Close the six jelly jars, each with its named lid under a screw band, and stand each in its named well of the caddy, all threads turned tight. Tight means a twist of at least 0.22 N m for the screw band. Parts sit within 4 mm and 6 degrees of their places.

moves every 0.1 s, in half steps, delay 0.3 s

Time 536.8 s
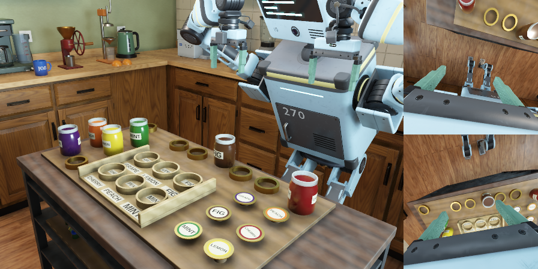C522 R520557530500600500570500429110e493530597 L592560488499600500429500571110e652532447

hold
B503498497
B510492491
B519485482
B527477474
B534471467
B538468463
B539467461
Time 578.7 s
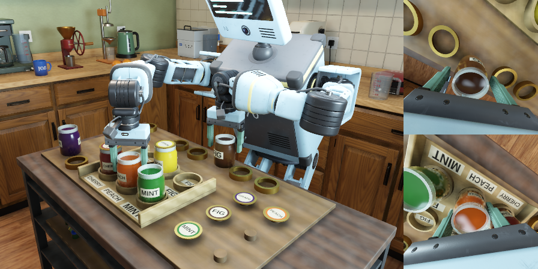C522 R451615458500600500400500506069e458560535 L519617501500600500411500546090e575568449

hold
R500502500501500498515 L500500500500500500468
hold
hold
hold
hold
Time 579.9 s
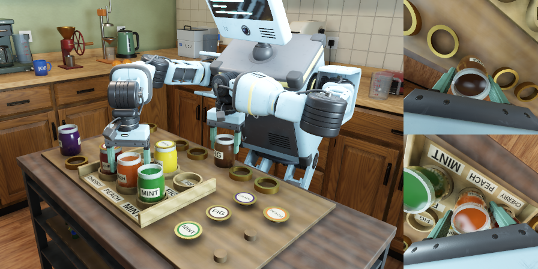C522 R451612458500600500400500506084e459558535 L518616500500600500411500546069e575567449

R441450543502484501500e474468536 L430468402e486482507
R414478563500472500500 L429474401e480488513
R398492572498462499500 L431480407e472490517
R395502577500454500500 L445486423e468494520
R398496576500452500500 L460486445e472490517
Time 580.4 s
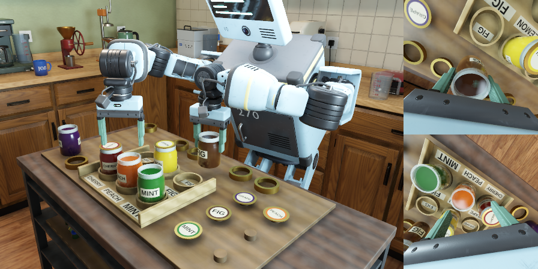C522 R441594465499600500400499498090e454549542 L502606477500600501411500545069e572563451

R400500576500452500500 L476490468
R396508578502450501500
R406522567502450501500
R426546555500452500500
R454572534500452500500
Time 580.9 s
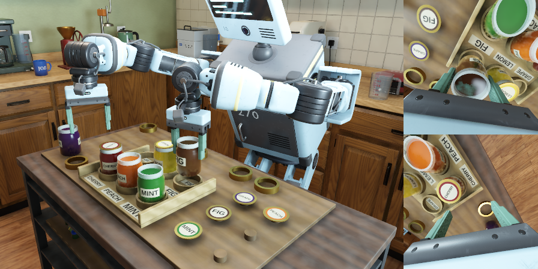C522 R413594486500600499411500455090e441552558 L491603461500600501411500545069e567562454

R480594516500450500500
R496592502500456500500
R500572500500468500500
R502542501500480500500 L500496500
R502516501
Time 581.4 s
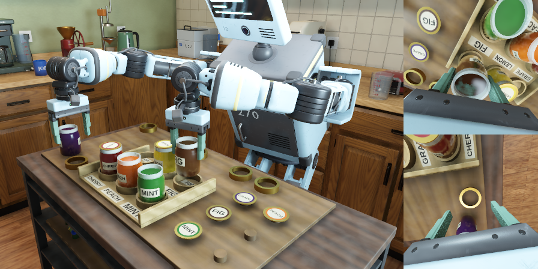C522 R398614497500600500443500418090e435562565 L491603462500600500411500546069e567562454

hold
L500498500
R500500500
hold
hold
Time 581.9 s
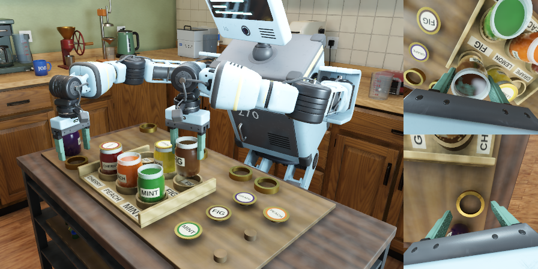C522 R398620497500600500451500413090e435565565 L491603461500600500411500546069e566562454

R502520501 L500512500
R502540501e498512503 L500528500
R502544501e499510502 L500536500
R501532498e500512500 L500536500
R500516500 L500530500
L502524501
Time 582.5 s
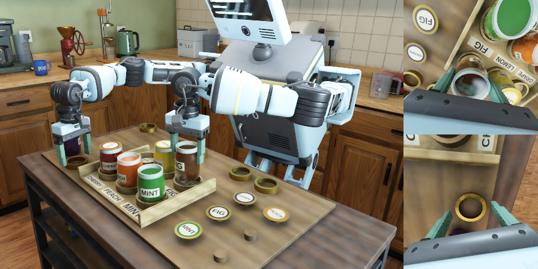C522 R399627497500600500451500413090e434567565 L491609461500600500411500546069e567565454

L502510501
hold
hold
hold
hold
R500500500500500500470 L499502502500500500515
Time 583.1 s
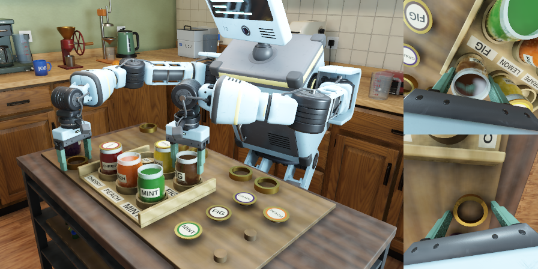C522 R399629497500600500451500413090e434568565 L491614461500600500411500545069e567568453

hold
hold
hold
hold
hold
R503488499 L500486500
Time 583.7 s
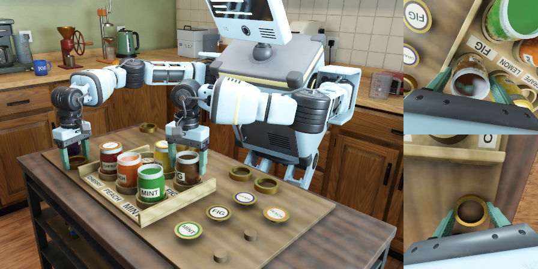C522 R399629497500600500451500413070e434568565 L491614462500600500411500546084e567568453

R504464498 L501460498
R513434492499484502500 L502432497
R526412486499454502500 L504412493
R540406479502428501500 L515420474
R552406467503408499500 L532448444e531468489
R568420458501396498500 L547478416
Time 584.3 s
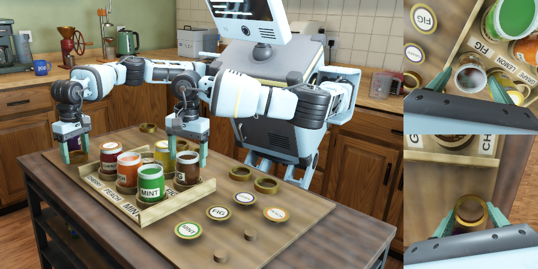C522 R401618496500600499460499409070e435562565 L491604461500600500411500546084e566562454

R583436449500392500500 L557498401
R586456449500392500500 L555528405
R584472452500392500500e527480463 L549560415
R571486458500402500500 L538582431
R551492469500416500500 L531590446
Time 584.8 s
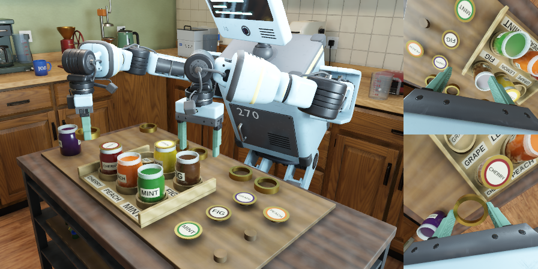C522 R419597485500600500549500413070e441554557 L502595442500600500411500545084e578560449

R531498482501444498500 L521580464e525538488
R512498493500474500500 L513562480e514524493
R500500500 L505536492
L501514498
hold
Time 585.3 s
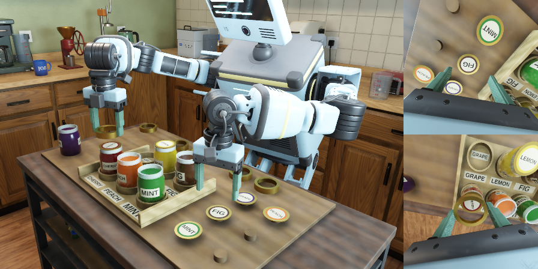C522 R433594476500600500595500469070e445552551 L511616426500600500411500545084e586571444

hold
hold
hold
R500516500 L500514500
R503532499 L501530498
R501540498 L501532498
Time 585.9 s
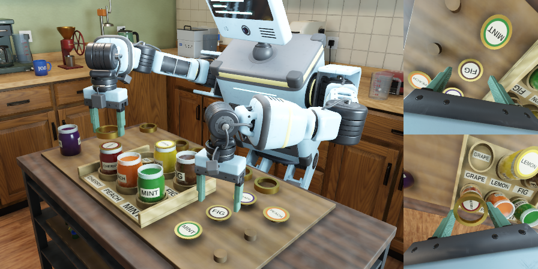C522 R433594476500600500595500470070e445552551 L512619426500600500411500545084e586571444

R500538500 L500522500
R502534501 L500512500
R502526501
R500514500499500497500
L500500500
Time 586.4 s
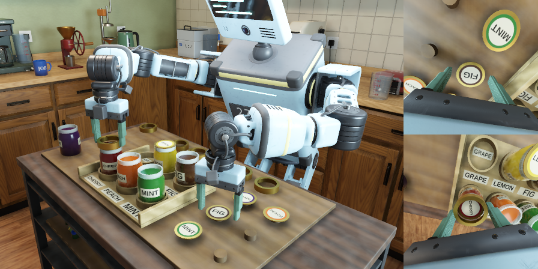C522 R433603476500600500595500469070e443556552 L512626426500600500411500546084e586575444

R500504500500500500500
hold
hold
R500506500500548500500 L500500500500500500470
R500506500500598500500
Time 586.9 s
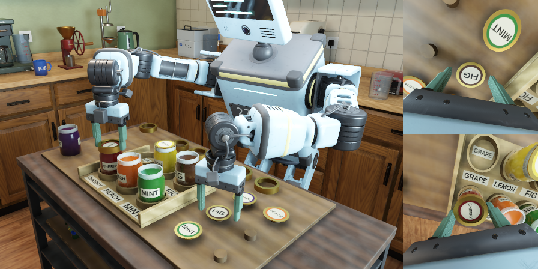C522 R433604476500600500595500469070e443557552 L512626426500600500411500545084e586575444

R500508500500616500500
R498508499500616500500e503492499
R498508499498618499500
R500508500500618500500
R498508499500618500500
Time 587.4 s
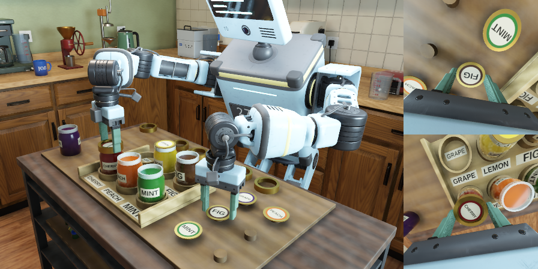C522 R433605476500600500545500411070e443556552 L512626426500600500411500546063e586575444

R498508499498618499500 L497496501500500500490
R498508499498616499500 L495474508
R498508499500618500500e503490502 L490448520
R498508499500618500500e504488501 L483422537
R498508499500618500500e504490498 L477406550
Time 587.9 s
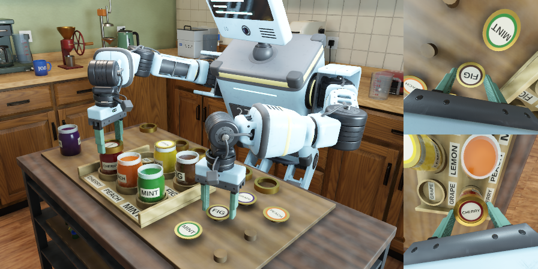C522 R433605476500600500440500420070e444555552 L511623426500600500411500545062e586574444

R498508499500616500500 L475404553
R498510499500618500500e500498500 L476412551e474448519
R498510499500618500500e503492499 L481432540
R498510499500618500500 L485454526
R498510499502618501500 L492480512
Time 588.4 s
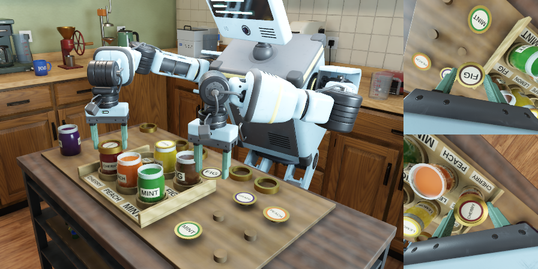C522 R433605476500600500402500518070e445552552 L506599439500600500411500546062e581561447

R500510500501618498500 L498494503
R500510500501618498500
R500510500501618498500
R500510500500618500500
R500510500500616500500e506488494
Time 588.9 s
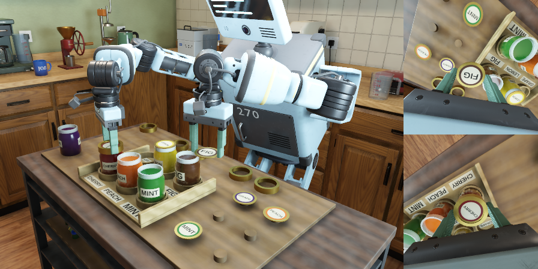C522 R433605476500600500472500596070e446549552 L504593443500600500411500545062e578558449

R500510500501618498500e509486497
R499510502501618498500 L498500499
R499510502501616498500
R499510502503608499500
R500510500503570499500
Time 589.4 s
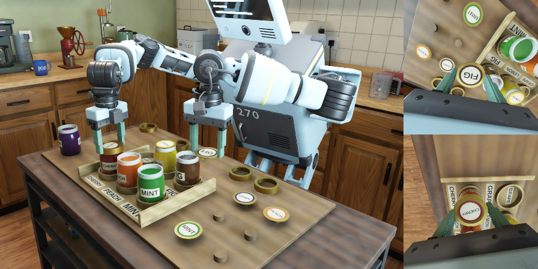C522 R433605476500600499574500567070e448545552 L504593443500600500411500545062e578558449

R499510502503526499511
hold
R500506500500500500500
hold
R500498500500492500500
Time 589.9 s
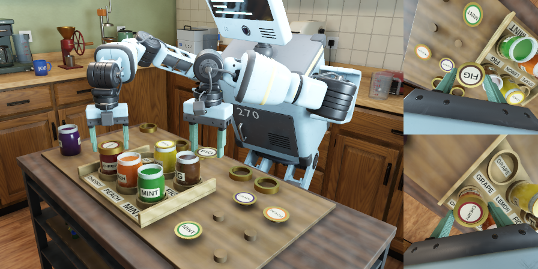C522 R433607476500600500598500522081e448545551 L504593443500600500411500546062e578558449

R500498500500452500500
R500496500500410500500
R500494500500390500500
R500494500500384500500
R500496500500384500500e497506498
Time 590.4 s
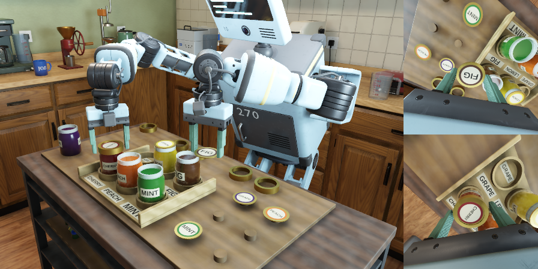C522 R433606476500600500584500554081e448546552 L504593443500600500411500546062e578558449

R500496500500394500479
R501498498500434500500
R500500500500478500500
hold
R500502500500508500500
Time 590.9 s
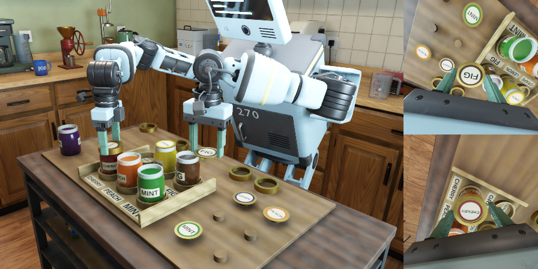C522 R434605476500600500506500600071e447548552 L504593443500600500411500545062e578558449

R503510499500548500500
R506516499500592500500
R506520499500612500500
R506522499501616498500
R506522499501616498500e507492493
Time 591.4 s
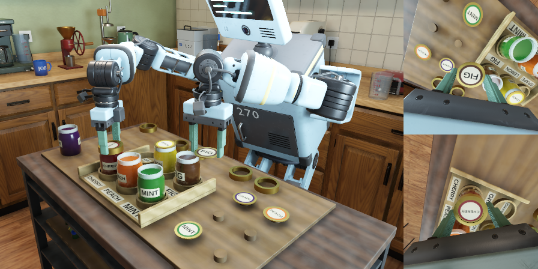C522 R434605476500600500539500592071e447547552 L504593443500600500411500546062e578558449

R506518499501610498500e509488497
R506518499501570498500
hold
hold
R507518500502504497500
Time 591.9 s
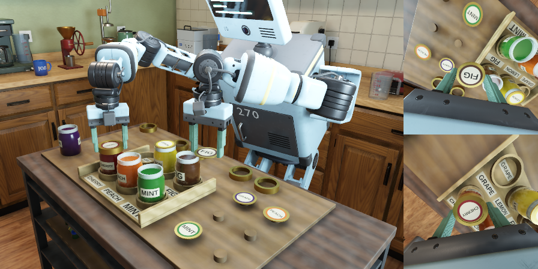C522 R434606476499600499597501524070e449544551 L504593443500600500411500546062e578558449

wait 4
L499502497
hold
hold
hold
R499500497500500500500
hold
hold
hold
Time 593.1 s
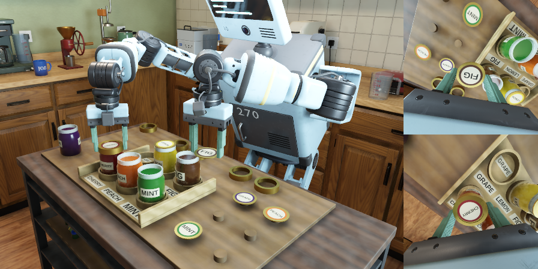C522 R434606476499600499597501523070e449544551 L504593443500600500411500545062e578558449

R500502500500500500516
hold
hold
hold
R500498500
R503486502501502498500 L487500513
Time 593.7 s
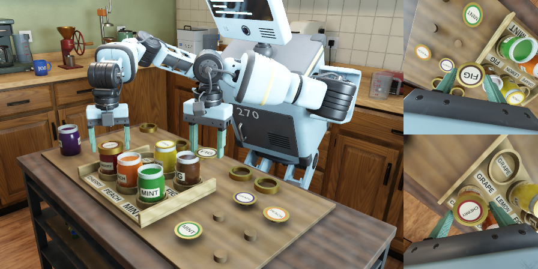C522 R433606476499600500597501523086e449544551 L504593443500600500411500545062e578558449

R506468502499504497504 L469500532
R518450509498494499500 L454500551
R532440524500478500500 L443500561
R556454539500462500500 L450500555
R579480554501452498500 L463502543
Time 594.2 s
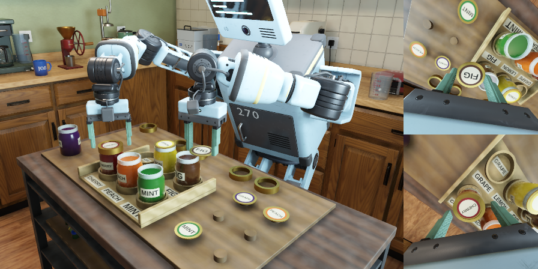C522 R435599477500600499597500524090e449541553 L498593449500600500411500545062e572558452

R595494562501444498500e476484558 L477502524
R600500566500442500500e477492554 L492500509
R601502568500440500500e482492546
R603502569500440500500e481506533
R598508566501440498500e483514522
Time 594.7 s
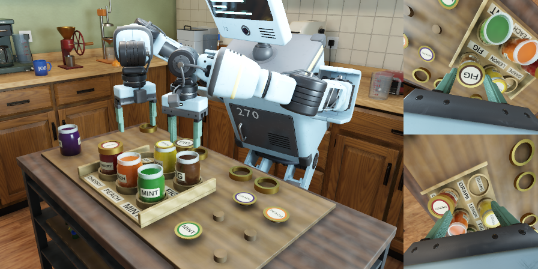C522 R457593491500600500576500565090e445533567 L489593459500600500411500545062e564558457

R589516561501440498500
R582538554501440498500
R572568547501442498500
R564586542501440498500
R555586536501440498500
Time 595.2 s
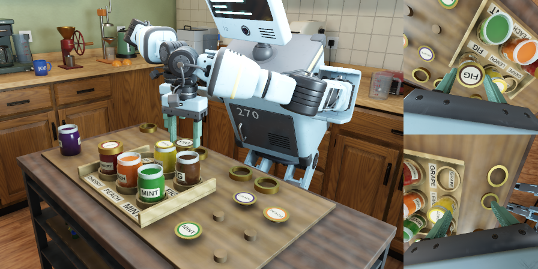C522 R483598508500600500529501596090e442535573 L489593459500600500411500545062e564558457

R542572527501450498500
R525556516500462500500
R512532508500476500500e500508488
Re502498497
R500502500
